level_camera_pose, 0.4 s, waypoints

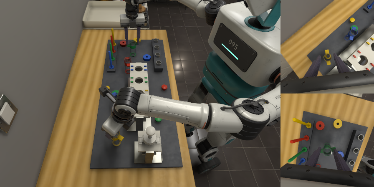R -33 669 905, 0 100 0, 99 0 10, 54. L -89 639 319, -25 96 16, 55 0 84, 54. Base. Camera 777, 1 79 61, 100 -2 0
R492667476500600500599500510054 L478660330475596516555500584054 B500500500

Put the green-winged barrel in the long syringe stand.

R492667476500600500599500510032
